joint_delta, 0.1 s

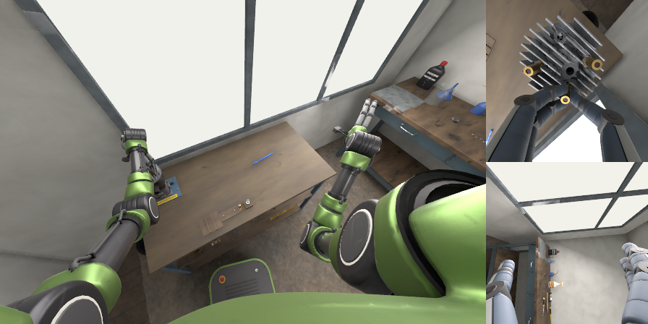R joints 41 10 121 1 -81 0, 549 -613 536, 77 -64 0, 0 0 100, 126, tips 0 -87 139, 12 86 140, -12 85 140. L joints 9 39 57 -26 -67 -136, 724 366 272, -3 -1 -100, 65 76 -3, 0, tips 0 11 145, 12 -7 146, -12 -6 145. Torso joints 834. Base. Camera 108 -14 1028, 56 -12 -82, -22 -98 0

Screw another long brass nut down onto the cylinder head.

R501499500501500499499t500500500i500501499m500500499 L519480541642557242500t500486494i500508496m500505497 B500500500
